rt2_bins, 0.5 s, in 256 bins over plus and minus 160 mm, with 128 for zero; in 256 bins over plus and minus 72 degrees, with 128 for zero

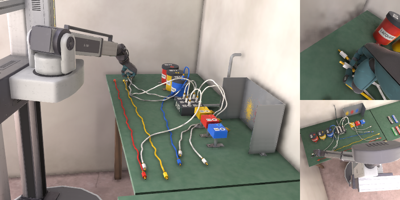R 237 720 818, -25 16 -96, 87 48 -14, 0, tips 18 36 105, 19 58 103, 7 32 77, -8 29 70, -16 30 60. Base. Camera 611 -1306 1518, -10 92 -38, 99 13 5

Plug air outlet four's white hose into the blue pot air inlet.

0 128 128 137 128 128 128 255 128 128 128 128 128 128 128 128 127 128 128 127 128 129 128 128 128 128
